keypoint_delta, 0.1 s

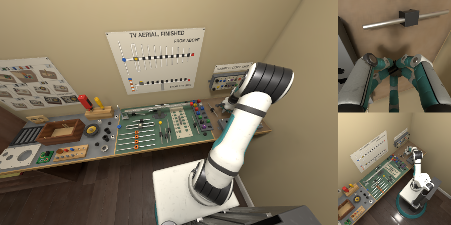R 460 694 624, 16 93 34, 68 -36 64, 24, tips 0 -19 145, 17 -6 144, 14 15 145, -13 15 145, -17 -6 144. Base. Camera 758, 0 77 64, 100 0 0

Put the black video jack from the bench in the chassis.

R517501498475489527465506497t500505498i495499498m489497495r511497495l505499497 B500500500
